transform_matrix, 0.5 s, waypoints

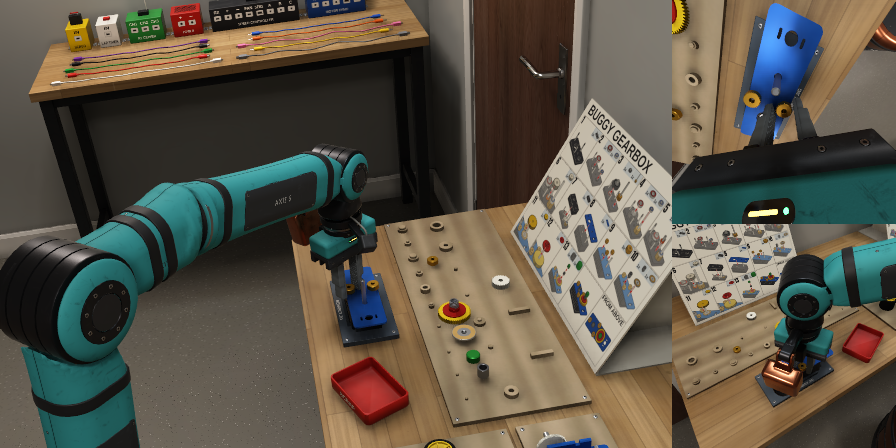R 651 -101 63, 0 0 -100, -90 45 0, 26. Camera -428 -597 928, 77 36 -53, 37 -93 -10
matrix: -0.445 -0.895 -0.005 0.651 -0.895 0.445 0.001 -0.101 0.001 0.005 -1.000 0.063; gripper: 0.026

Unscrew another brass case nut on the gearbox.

matrix: -0.995 0.095 -0.002 0.652 0.095 0.995 -0.001 -0.100 0.002 -0.001 -1.000 0.063
